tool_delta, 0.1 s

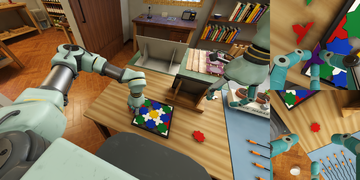R 310 295 243, 0 100 1, 99 0 14, 67, tips 0 -42 147, 36 21 147, -36 21 147. L 5 550 345, -1 100 1, 80 0 60, 17, tips 0 17 146, 14 -8 147, -15 -9 146. Base. Head 23 47. Camera 601, 0 74 68, 100 0 0

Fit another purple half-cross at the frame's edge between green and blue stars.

R500500500500500500499t500500500i500500500m500500500 L479507506500500500485t500491496i489506495m511507495 B500500500
